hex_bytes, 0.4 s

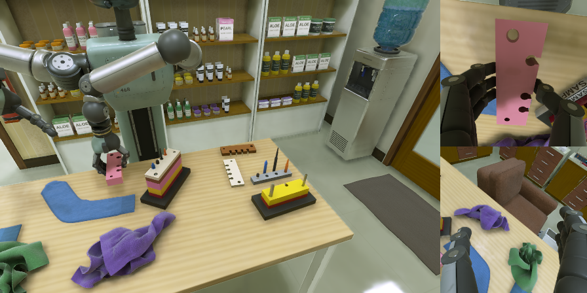R -478 319 482, 61 50 -62, -50 -36 -79, 126, tips 0 -75 145, 23 74 147, 0 74 147, -23 74 147. L -395 600 701, 0 100 1, 94 0 33, 47, tips 0 35 145, 23 -30 146, 0 -30 147, -23 -30 147. Base. Camera 1481, 1 58 81, 100 -1 0

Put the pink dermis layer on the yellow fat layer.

8008008008008008000008008008008008008008008008008008008007AF8AD36B7FA816790BF5800800800800800800800800800800800800800800800
